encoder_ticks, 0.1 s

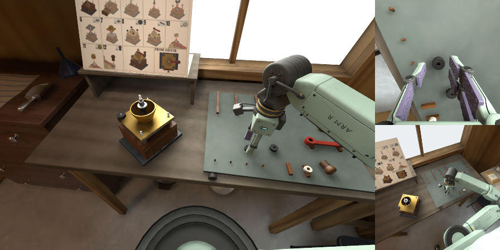R joints 89 100 -75 126 -73 96 -38, 565 -154 54, 0 0 -100, 97 -23 0, 42. Torso joints 620. Base. Camera 234 10 487, 66 9 -75, 13 -99 0
3061,3189,1197,3477,1222,3140,1618,42,620,0,0,2048

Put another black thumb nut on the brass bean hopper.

3061,3185,1190,3480,1215,3136,1620,42,620,0,0,2048
